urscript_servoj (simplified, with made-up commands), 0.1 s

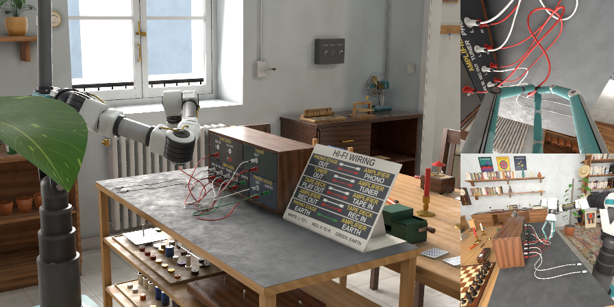R joints 63 54 -51 118 -103 89 88, 486 -125 140, 24 26 -93, -84 54 -7, 4, tips 0 -12 198, 3 4 196, -5 5 197. Torso joints 339. Base. Camera -820 -2287 700, 57 79 -20, 81 -59 0
servoj([1.0954, 0.9405, -0.8971, 2.0673, -1.7978, 1.5584, 1.5384])
rq_move(250)
set_thumb([0.000, -0.012, 0.198])
set_index([0.003, 0.004, 0.196])
set_middle([-0.005, 0.005, 0.197])
set_torso([0.339])
set_base([0.000, 0.000, 0.0000])

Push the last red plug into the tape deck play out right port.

servoj([1.1594, 0.8961, -0.8898, 1.9997, -1.9581, 1.6832, 2.0219])
rq_move(197)
set_thumb([0.000, 0.018, 0.185])
set_index([-0.022, -0.019, 0.179])
set_middle([0.020, -0.019, 0.181])
set_base([0.000, 0.000, -0.0001])
